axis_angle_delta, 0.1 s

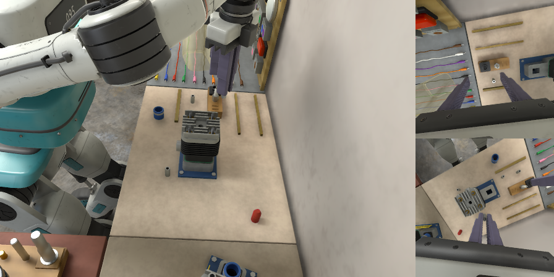R 479 -27 223, 0 0 -100, 55 84 0, 10. L 460 220 139, 0 0 -100, 0 -100 0, 86. Base. Camera 417 -621 644, 4 71 -70, 100 2 8

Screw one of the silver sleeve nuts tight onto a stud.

right position: -0.4 -0.2 0.1; rotation: 0.00 0.00 1.00 17.6; gripper: 0.0
left position: 0.0 0.0 0.0
base: 0.0 0.0 0.0
